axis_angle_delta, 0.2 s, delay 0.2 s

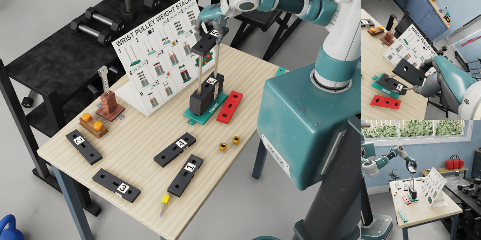R 557 -19 318, 7 -9 -99, 86 51 2, 40, tips 15 17 124, 23 72 125, 6 72 125, -10 42 56, -22 41 51. Base. Camera -351 533 1108, 60 -29 -75, -44 -90 0

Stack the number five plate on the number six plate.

position: -0.1 0.1 -1.1; gripper: 2.5; thumb: 0.2 3.5 -1.0; index: -0.1 -1.6 -0.3; middle: 0.0 -1.6 -0.6; ring: 0.0 0.1 0.0; little: 0.1 0.0 0.1
base: 0.0 0.0 0.0
